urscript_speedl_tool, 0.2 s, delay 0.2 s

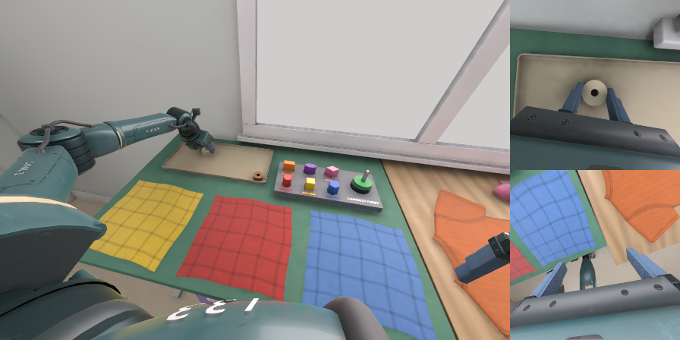R 357 290 83, 0 100 0, 91 0 -41, 110. L -200 454 652, 18 87 47, 92 1 -39, 42. Base. Head 24 41. Camera 1255, 0 66 75, 100 0 0

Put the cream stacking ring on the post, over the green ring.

speedl(in_tool([0.000, 0.000, 0.000, 0.00, 0.00, 0.00]), a=5) # right
rq_move(0) # right
speedl(in_tool([0.041, 0.010, -0.073, 0.00, 0.00, 0.00]), a=5) # left
rq_move(182) # left
set_base([0.000, 0.000, 0.00])
set_head([0.00, 0.00])
